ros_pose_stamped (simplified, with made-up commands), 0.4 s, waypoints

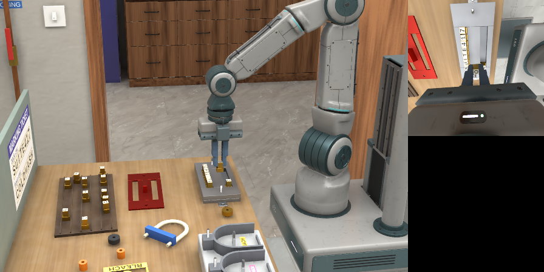R 338 -40 87, 0 0 -100, -100 -4 0, 12. Base. Camera 578 1313 737, -13 -91 -39, -99 14 0
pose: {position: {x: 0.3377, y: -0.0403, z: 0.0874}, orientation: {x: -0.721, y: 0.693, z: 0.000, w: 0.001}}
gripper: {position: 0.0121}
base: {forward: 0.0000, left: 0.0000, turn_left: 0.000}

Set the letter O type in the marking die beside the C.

pose: {position: {x: 0.3157, y: -0.0416, z: 0.0715}, orientation: {x: -0.699, y: 0.715, z: 0.000, w: 0.001}}
gripper: {position: 0.0001}
